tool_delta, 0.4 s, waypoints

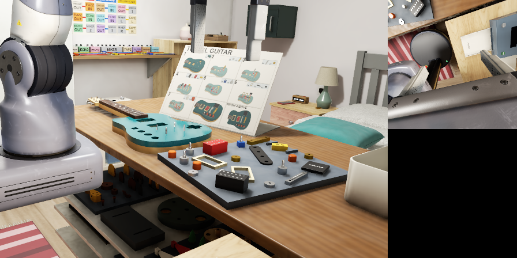R 45 30 575, -1 100 1, 63 1 -78, 110. Base. Camera 354, 1 26 97, 100 -4 0

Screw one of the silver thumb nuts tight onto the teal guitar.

R500488495499500500500 B500504500
